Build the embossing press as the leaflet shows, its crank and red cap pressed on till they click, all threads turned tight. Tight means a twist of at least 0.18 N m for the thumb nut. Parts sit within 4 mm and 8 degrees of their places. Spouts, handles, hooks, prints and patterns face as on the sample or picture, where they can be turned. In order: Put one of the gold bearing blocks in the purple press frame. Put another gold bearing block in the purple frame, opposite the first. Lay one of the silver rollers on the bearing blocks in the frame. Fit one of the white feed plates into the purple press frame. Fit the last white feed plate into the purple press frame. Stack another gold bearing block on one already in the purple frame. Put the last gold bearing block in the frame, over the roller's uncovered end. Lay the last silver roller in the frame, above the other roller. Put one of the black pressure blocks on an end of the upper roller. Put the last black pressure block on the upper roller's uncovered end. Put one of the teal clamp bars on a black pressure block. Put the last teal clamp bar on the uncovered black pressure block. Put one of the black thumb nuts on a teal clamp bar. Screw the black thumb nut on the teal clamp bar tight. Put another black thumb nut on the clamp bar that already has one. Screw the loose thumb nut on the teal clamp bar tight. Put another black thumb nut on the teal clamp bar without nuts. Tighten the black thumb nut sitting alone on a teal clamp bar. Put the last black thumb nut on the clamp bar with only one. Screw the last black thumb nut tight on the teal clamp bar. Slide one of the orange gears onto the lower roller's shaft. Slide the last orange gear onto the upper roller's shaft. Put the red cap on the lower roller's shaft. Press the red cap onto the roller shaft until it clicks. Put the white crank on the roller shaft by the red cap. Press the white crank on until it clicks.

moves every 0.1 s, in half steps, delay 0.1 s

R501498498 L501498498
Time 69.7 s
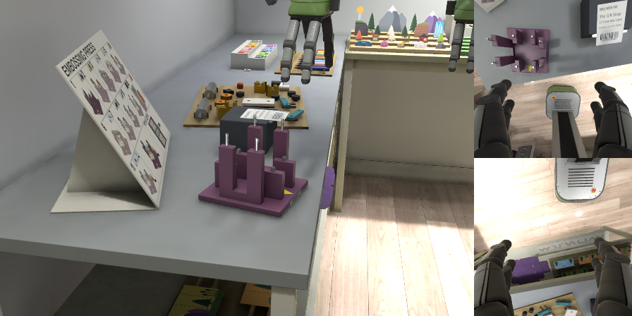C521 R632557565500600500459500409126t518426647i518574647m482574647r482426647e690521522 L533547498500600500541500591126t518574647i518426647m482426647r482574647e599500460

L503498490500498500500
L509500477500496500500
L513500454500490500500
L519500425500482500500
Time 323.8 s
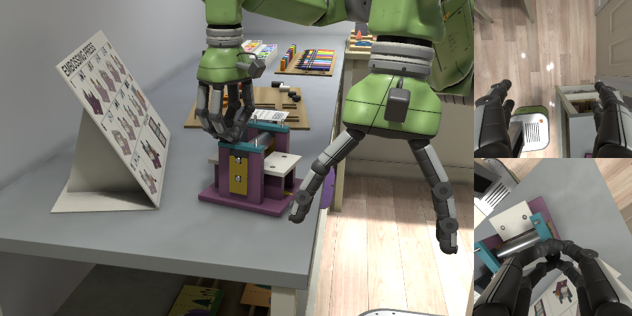C521 R495570472500600500413500450000t519496646i518504645m482507647r482500644e556518519 L535562376487597479404493528126t518574647i518426647m482426647r482574647e581538446

R505498503500584500500t499527482i500466475m500460470r500531476
R505498503498540499500t499530479i500464472m500456466r500534473
Rt499531477i500462469m500454463r500535471
R505498503500502500500
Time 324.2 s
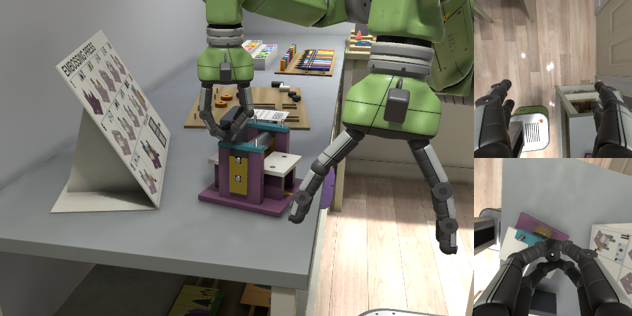C521 R495570472500600500400500496000t519495647i518502644m482509648r482501643e556518519 L535562376487597479404493528126t518574647i518426647m482426647r482574647e581538446

Ri500462470
Rt499529480i500466474m500457468r500531476
Rt499516490i500481488m500473483r500516490
Rt499500498i500502500m500495496r500495501
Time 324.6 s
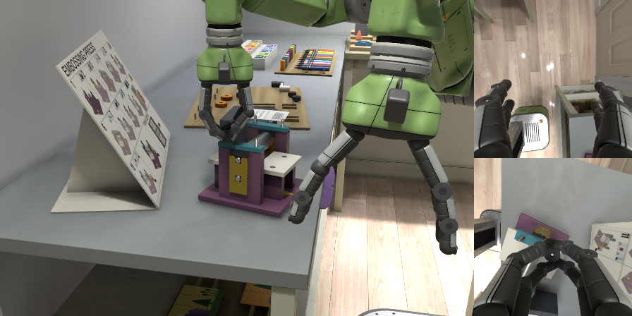C521 R495570472500600500400500496000t519493647i518502644m482509648r482501643e556518519 L535562376487597479404493528126t518574647i518426647m482426647r482574647e581538446

Rt499494500i500510503m500503499r500486504
Ri500510503r500486504
Ri500510503m500501499r500486505
Ri500506501r500488503
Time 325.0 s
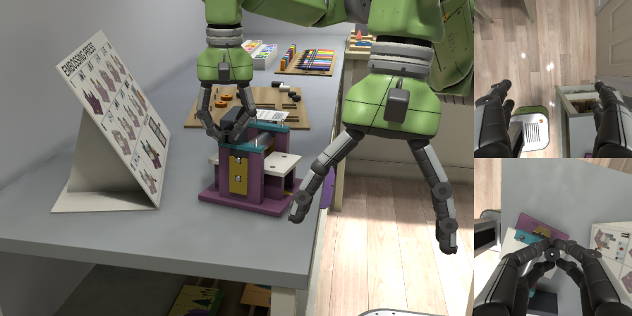C521 R496570472500600500400500496007t518488647i518511647m482512647r482490646e556518519 L535562376487597479404493528126t518574647i518426647m482426647r482574647e581538446

Ri500502500r500495501
R503498502500476500500r500499500
R503498502500434500500i500499500r500502500
R503496502499406502500
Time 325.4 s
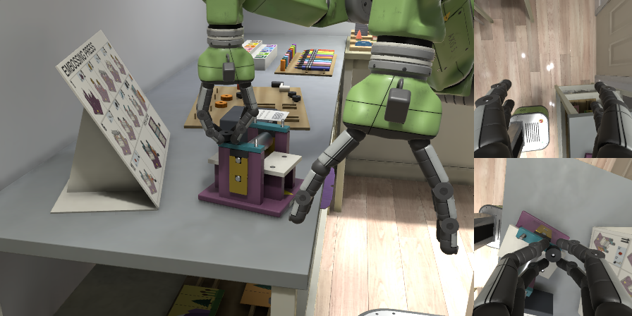C521 R496570471501600500403500474010t518488647i518513647m482513647r482486647e556517519 L535562376487597479404493528126t518574647i518426647m482426647r482574647e581538446

R502498504499398502500
R502498504500396500500
R503498502500396500500
R503498502500396500500
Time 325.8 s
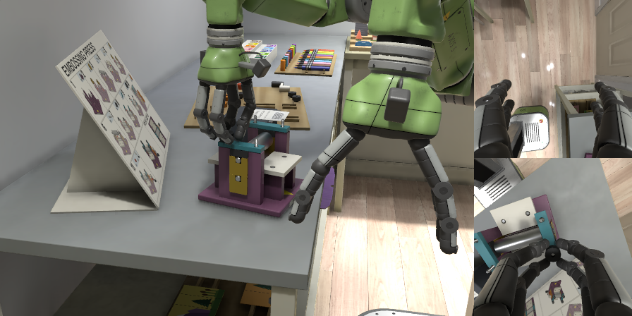C521 R495570471500600500458500409009t518488647i518512647m482513647r482487647e556517519 L535562376487597479404493528126t518574647i518426647m482426647r482574647e581538446

R505498503500396500500
R505498503500396500500
R505498503500396500500
R503498502500396500500
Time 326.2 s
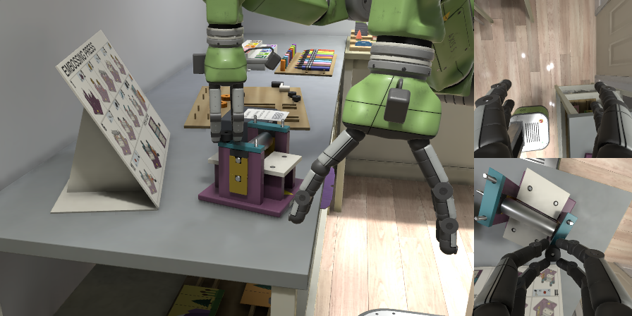C521 R496570472501600500535500406009t518488647i518512647m482513647r482487647e556516519 L535562376487597479404493528126t518574647i518426647m482426647r482574647e581538446

R503498502500396500500
R503498502499396502500e501502498 Le499498497
R505498503499396502500
R502498504500396500500
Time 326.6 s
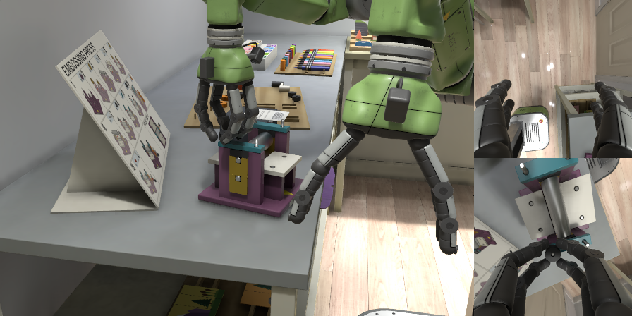C521 R496570471500600500591500459009t518488647i518512647m482513647r482487647e556517520 L535562376487597479404493528126t518574647i518426647m482426647r482574647e581537446

R502498504500396500500
R503496502500396500500
R505498503500396500500
R503496502499396502500
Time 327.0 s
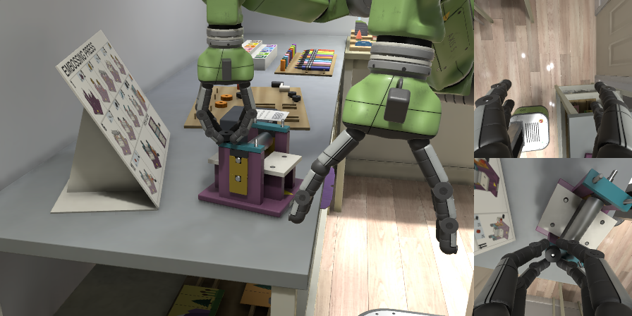C521 R496570472500600500596500526009t518488647i518512647m482513647r482487647e556514520 L535562376487597479404493528126t518574647i518426647m482426647r482574647e581537446

R503500502499396502500
R503500502500396500500
R503498502500398500500
R503496502500396500500
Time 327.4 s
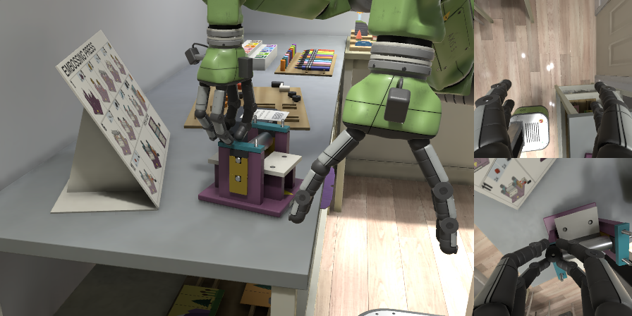C521 R495570471500600500550500587009t518488647i518512647m482513647r482487647e556512520 L535562376487597479404493528126t518574647i518426647m482426647r482574647e581537446

R505498503500396500500
R505498503499396502500
R502498504499396502500
R503498502500420500500
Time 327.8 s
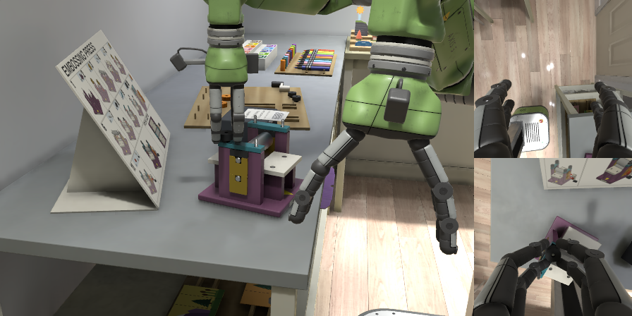C521 R496570472500600500474500597009t518488647i518512647m482513647r482487647e557509520 L535562376487597479404493528126t518574647i518426647m482426647r482574647e581537446

R503498502500462500500
R503498502500490500500
hold
hold
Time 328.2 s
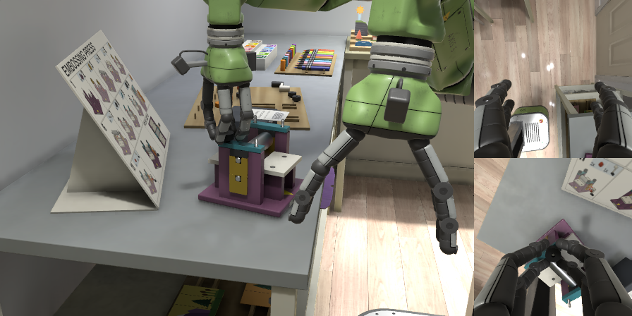C521 R496570471500600500457500590009t518488647i518512647m482513647r482487647e556507520 L535562376487597479404493528126t518574647i518426647m482426647r482574647e581537446

Rt500506500i500494500m500495500r500506500
hold
Rt500506500i500494500m500495500r500506500
Rt500504499i500495499r500505499
Rt500511495i500485493m500485493r500516492
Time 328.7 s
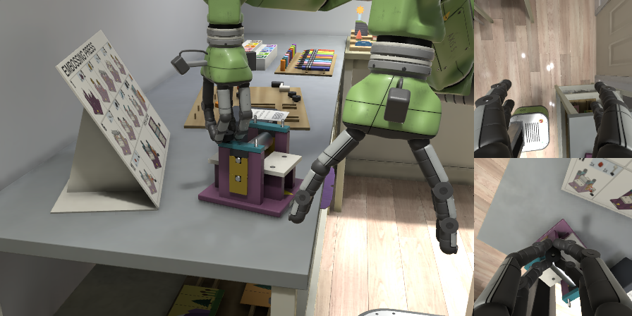C521 R496570471500600500458500591000t518493647i518507647m482509647r482492648e556507520 L535562376487597479404493528126t518574647i518426647m482426647r482574647e581537446

Rt500519490i500473485m500473485r500528484
Rt500525484i500466476m500466477r500534476
Rt500524485i500466477m500467478r500533477
Rr500533477
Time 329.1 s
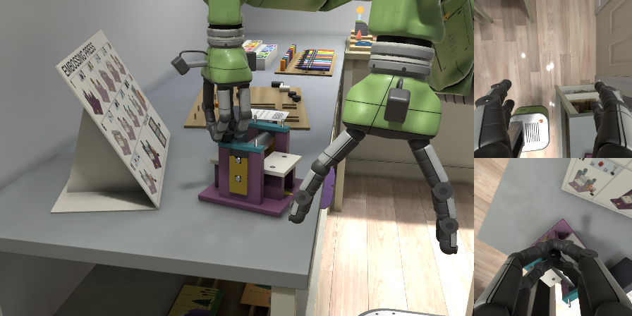C521 R496570472500600500458500591000t519497645i518504646m482504645r482497645e556507520 L535562376487597479404493528126t518574647i518426647m482426647r482574647e581537446

Rt500520487i500469479m500471481r500530480
Rt500522486i500467477m500469479r500532478
hold
R503496502500522500500t499523485i500465475m500468478r500534476e498512499 Le499498497
R503496502500564500500t499526483i500462471m500465474r500537472
R503496502500592500500t499528480i500459466m500462469r500540467
R503496502500602500500
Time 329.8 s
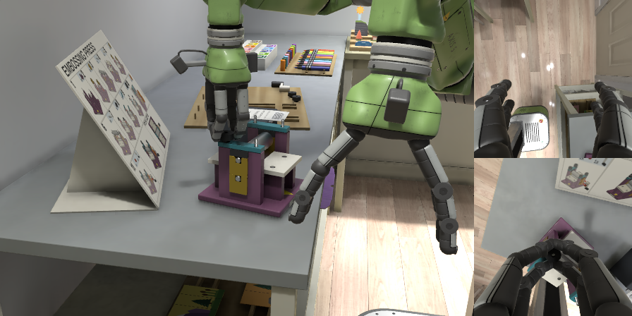C521 R496570472500600500488500599000t519497645i518505646m482504645r482497645e556511520 L535562376487597479404493528126t518574647i518426647m482426647r482574647e581537446

R503496502499604502500
R502498501500604500500i500460467m500461469
R503498502500602500500t499525483i500462471m500464473r500535472
R502498501500602500500t499528480i500459467m500460469r500538468
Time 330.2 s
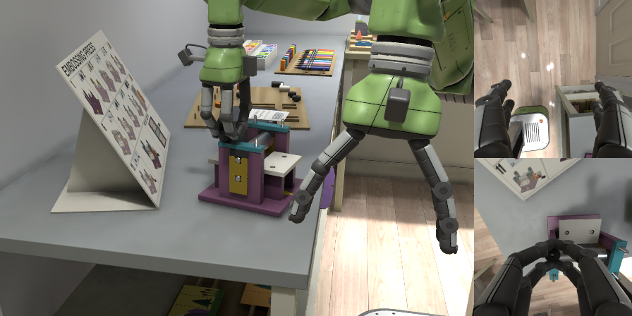C521 R496570472500600500561500579000t519498645i518504646m482505645r482498645e556514520 L535562376487597479404493528126t518574647i518426647m482426647r482574647e581537446

R503498502500602500500t499526482i500462470m500463472r500536471
R503498502500604500500i500461469m500461471
R503498502500604500500t499528481i500459467m500459468r500537470
R505498503500604500500
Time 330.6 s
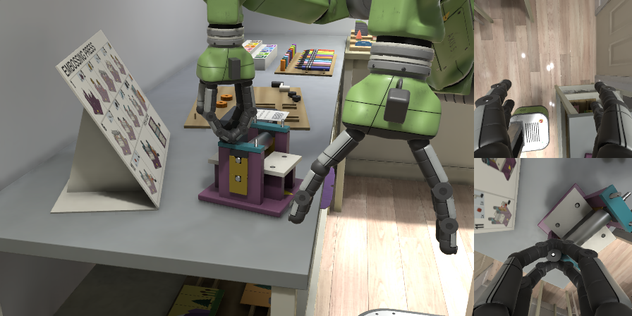C521 R495570471500600500599500515000t519498645i518504646m482506646r482500644e556516519 L535562376487597479404493528126t518574647i518426647m482426647r482574647e581537446

R505498503500604500500t499528480
R503498502500602500500m500458467
R503498502500602500500
R503498502500604500500m500457466
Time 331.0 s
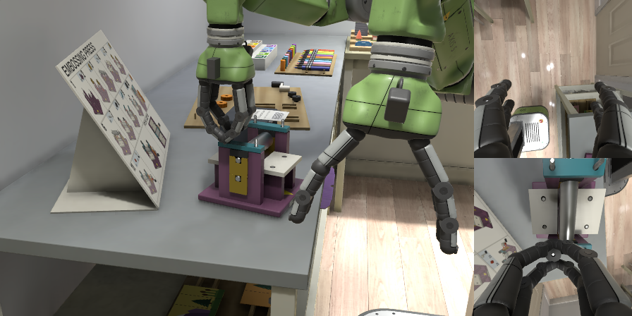C521 R496570471500600500581500442000t519498645i518504646m482507647r482501644e556517519 L535562376487597479404493528126t518574647i518426647m482426647r482574647e581537446

R502498504500604500500i500459466
R504498500500604500500
R503498502500602500500m500456465
R503498502499602502500r500535471
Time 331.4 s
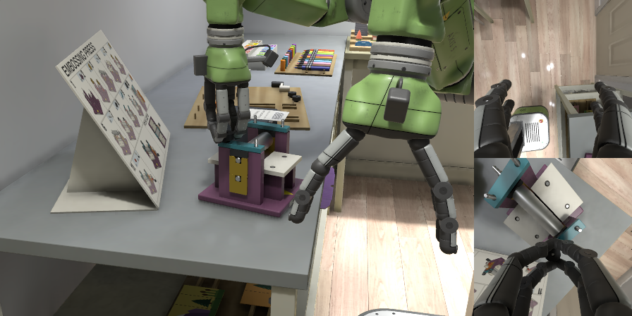C521 R496570471500600500517500401000t519498645i518504646m482509647r482501643e556518519 L535562376487597479404493528126t518574647i518426647m482426647r482574647e581537446

R504498505500604500500t499526482i500461469m500458468r500533474
R504498505500604500500i500461468m500457467r500533473
R504498505500604500500t499527481i500459466m500455465r500535471
R505498503500602500500
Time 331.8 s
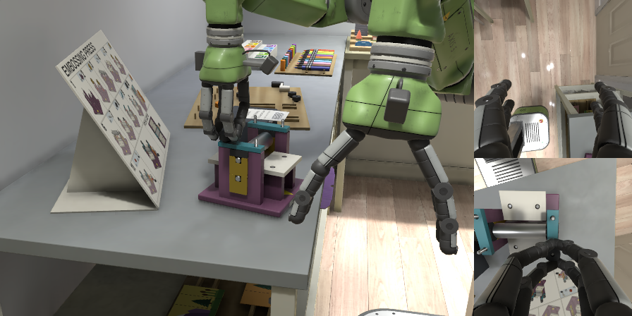C521 R495570471500600500444500417000t519498644i518505646m482509647r482502643e556518519 L535562376487597479404493528126t518574647i518426647m482426647r482574647e581537446

R505500503500604500500
R507500504499604502500m500454464r500533472
R507500504500582500500
R508500502500540500500i500458465
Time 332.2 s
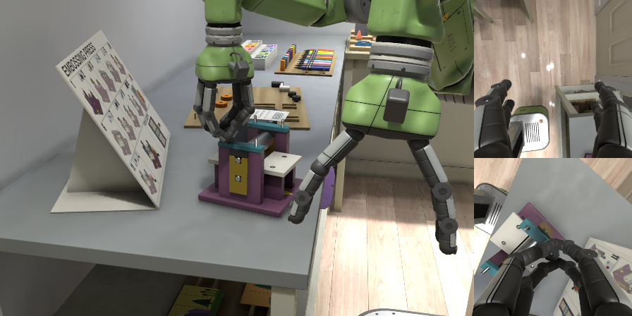C521 R495570472500600500402500478000t519499644i518505647m482510648r482503642e555518519 L535562376487597479404493528126t518574647i518426647m482426647r482574647e581537446

hold
hold
Rt499526482m500454465r500532473
Rt499515490i500469477m500466477r500520484
Rt499494499i500495493m500492493r500494499
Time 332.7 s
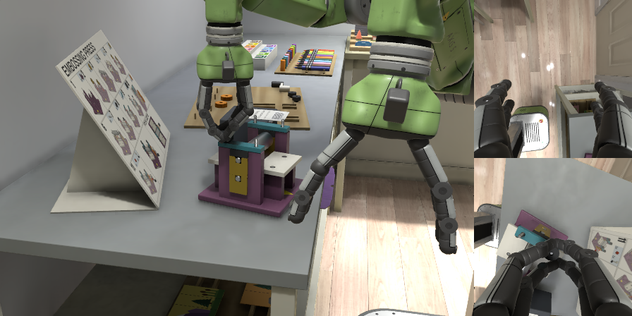C521 R495570472500600500401500488000t520499644i518507647m482510648r482503642e556518519 L535562376487597479404493528126t518574647i518426647m482426647r482574647e581537446

Rt499478503i500515499m500512499r500475504
Rt499477503i500518500m500515499r500473505
Rt499479504m500513501r500473507
Rt499491501r500482503
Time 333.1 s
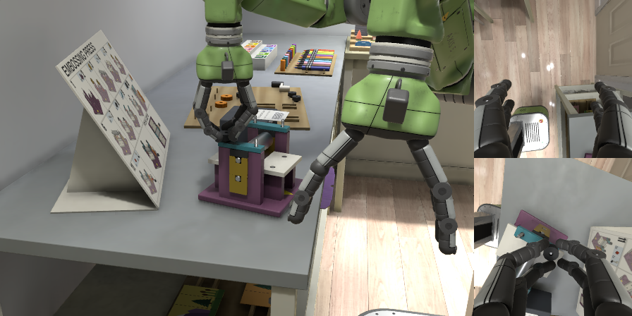C521 R496570472500600500401500488030t519476646i518522646m482522646r482480646e556519519 L535562376487597479404493528126t518574647i518426647m482426647r482574647e581537446

Rt500498500r500494500
R502500504500494500500t500501500r500499500
R502500504500462500500r500502500
R503498502500430500500
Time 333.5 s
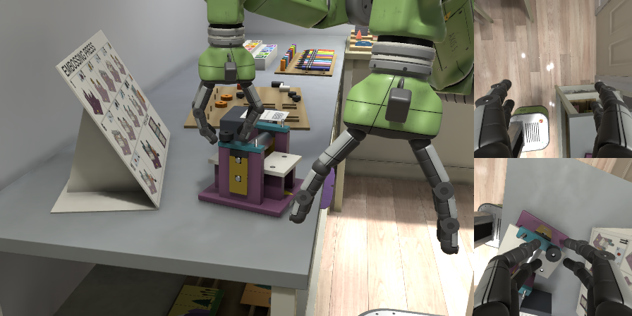C521 R496570472500600500403500476035t519475647i518525647m482525647r482474647e556519519 L535562376487597479404493528126t518574647i518426647m482426647r482574647e581537446

R503496502500414500500
R503496502500410500500
R505498503500410500500
R505500503500412500500
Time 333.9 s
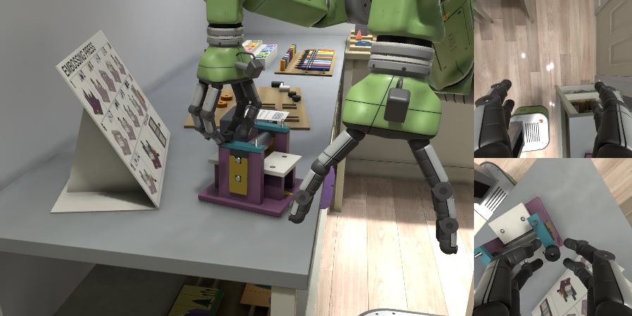C521 R496570472500600500432500427034t519475647i518525647m482525647r482475647e556518519 L535562376487597479404493528126t518574647i518426647m482426647r482574647e581537446

R503498502500412500500
R502498504500418500500
R498498503500448500500
R495500504
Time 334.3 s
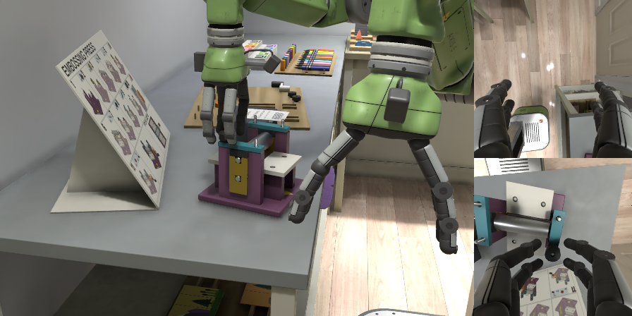C521 R495570472500600500487500401034t519475647i518525647m482525647r482475647e556517519 L535562376487597479404493528126t518574647i518426647m482426647r482574647e581537446

R491498504
R486500503
R488498504
R492498505
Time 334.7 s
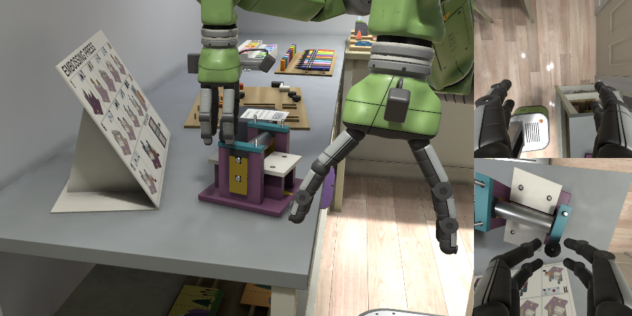C521 R492571472500600501490501401034t519475647i518525647m482525647r482475647e553511519 L535562376487597479404493528126t518574647i518426647m482426647r482574647e581537446

hold
hold
hold
hold
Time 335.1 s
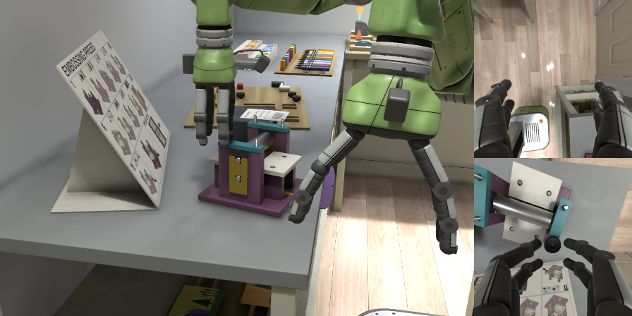C521 R491571472500600500490500401034t519475647i518525647m482525647r482475647e553509519 L535562376487597479404493528126t518574647i518426647m482426647r482574647e581537446

Rt500503500i500497500m500497500r500503500
Rt500505500i500495500m500495500r500505500
Rt500505500m500495500r500505500
Rt500505500i500495500m500495500r500505500
Rt500505500i500495500m500495500r500505500
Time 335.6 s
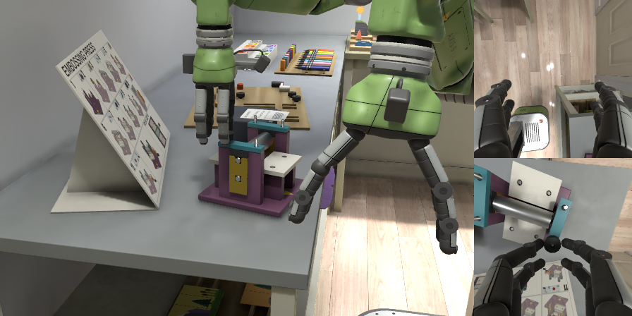C521 R491571472500600500490500401024t519480647i518520647m482520647r482480647e553509519 L535562376487597479404493528126t518574647i518426647m482426647r482574647e581537446

Rt499500500i500495500m500495500r500505500
Rt500499500i500500499m500495500r500505500
Rm500495500r500505500
Rm500495500r500505500
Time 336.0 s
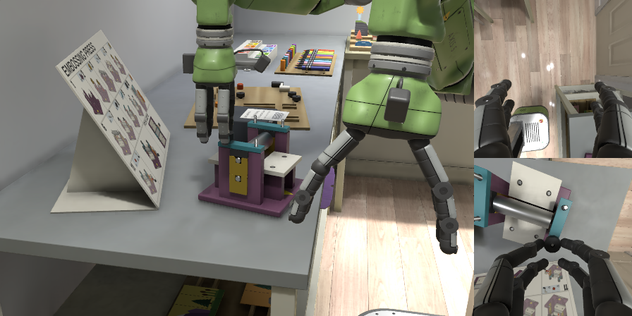C521 R491571472500600500490500401024t518479647i518520646m482514647r482486647e553509519 L535562376487597479404493528126t518574647i518426647m482426647r482574647e581537446

Rm500495500r500505500
Ri500501501m500495500r500505500
Rm500494500r500505500
Rm500494500r500506500
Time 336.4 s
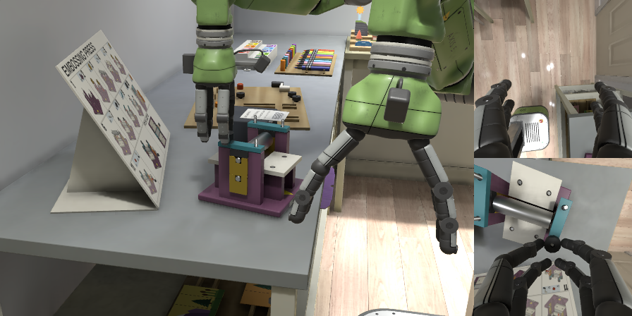C521 R491571472500600500490500401025t519479647i518521647m482508647r482491647e553509519 L535562376487597479404493528126t518574647i518426647m482426647r482574647e581537446

Rt500508497i500491497m500491496r500509496
Rt500521492i500472488m500475485r500525485
Rt500531484i500459476m500462471r500538471
Rt500533482i500457472m500460467r500541467
Ri500457472
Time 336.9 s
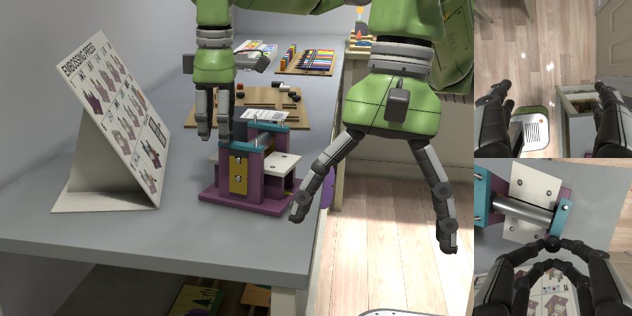C521 R491571472500600500490500401018t519483646i518517646m482504645r482495645e553509519 L535562376487597479404493528126t518574647i518426647m482426647r482574647e581537446

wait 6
R503496502498502499500
R504496505498514499500
R505496508500528500500
R505496508500536500500
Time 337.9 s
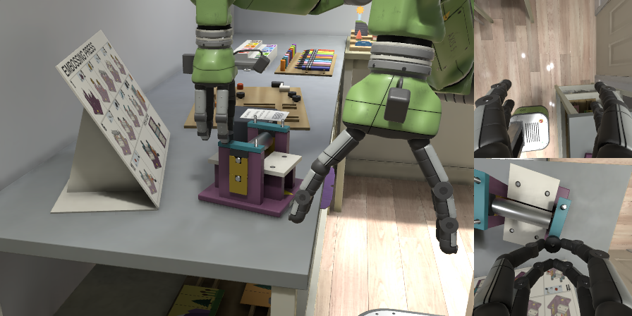C521 R491571473500600500476500403018t518483646i518517646m482504645r482495645e553510519 L535562376487597479404493528126t518574647i518426647m482426647r482574647e581537446

R506496509500538500500
R506496509499538502500
R506498509499538502500
R506496509500538500500
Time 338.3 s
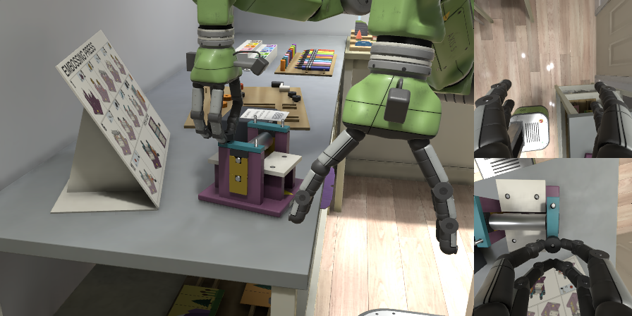C521 R492571474500600500451500413019t517483646i518517646m482504645r482495645e554515520 L535562376487597479404493528126t518574647i518426647m482426647r482574647e581537446

R506496509500540500500
R506498509500540500500
R508498507500536500500
R506496506500522500500
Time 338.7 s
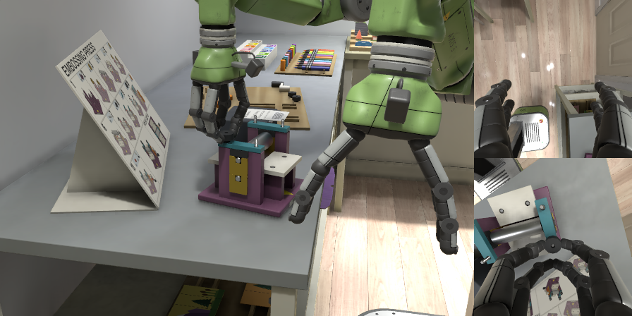C521 R493571474500600500431500428018t517483646i518517646m482504645r482495645e554517521 L535562376487597479404493528126t518574647i518426647m482426647r482574647e581537446

R501496505500510500500
hold
hold
Rt501525487i499466481m500468478r500532478
Rt500509496i500487495m500488494r500512494
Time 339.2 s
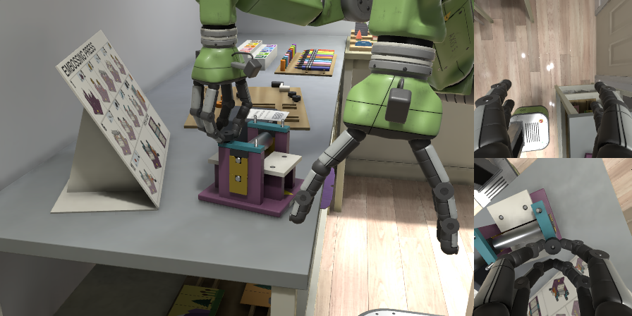C521 R493571474500600500429500429020t518482646i518518646m482505646r482494646e554517521 L535562376487597479404493528126t518574647i518426647m482426647r482574647e581537446

Rt500499500i500500501m500501500r500499500
Rt500499500i500501500
Rt500499500i500501500m500501500r500499500
Rt500499499i500501499m500501499r500499499
Rt500495500i500505500m500506500r500494500
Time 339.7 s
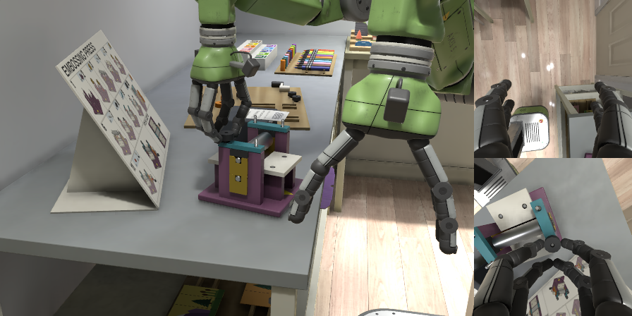C521 R492570475500600500429500430025t518479646i518520646m482507646r482492646e554517521 L535562376487597479404493528126t518574647i518426647m482426647r482574647e581537446

Rt500492500i500508500m500515501r500485501
Rt500494500i500506500m500515501
Rt500499500i500502500
Rt501503500i500498500r500495500
